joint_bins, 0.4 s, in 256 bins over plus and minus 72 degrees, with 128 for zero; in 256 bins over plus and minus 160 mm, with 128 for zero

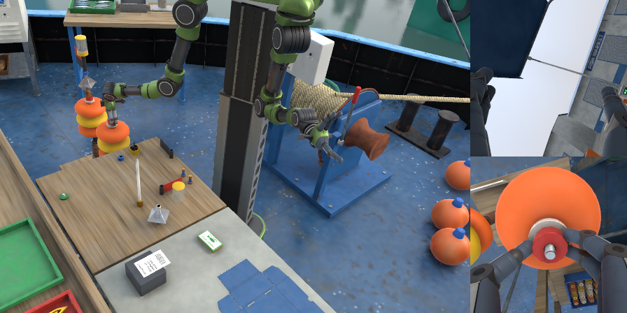R joints 82 8 68 -34 -50 -121, 101 -684 868, 1 2 -100, 57 82 2, 33, tips 0 -25 145, 12 25 146, -12 25 146. L joints 44 -20 141 1 -35 -1, 402 523 1431, 59 55 59, 43 40 -81, 126, tips 0 75 145, 12 -74 147, -12 -74 147. Torso joints 838. Base. Camera 1544 608 2178, -73 -28 -63, -43 90 10

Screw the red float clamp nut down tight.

127 148 98 132 81 201 37 128 131 128 128 126 128 128 126 127 128 128 128 128 128 128 255 128 128 128 128 128 128 128 128 128 128 128 128 128
